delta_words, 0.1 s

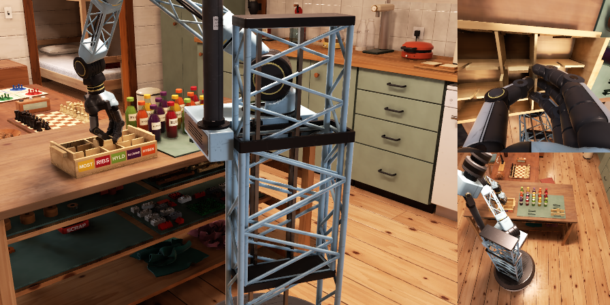R -441 573 1853, 15 98 14, 74 -20 64, 2, tips 0 -11 176, 30 5 176, 0 14 180, -30 1 176. Base. Camera 1464, 0 33 95, 100 0 0

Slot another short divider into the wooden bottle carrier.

R up 6 away 1 open 1t500498500i500501500m500499499r500501500 B500500500
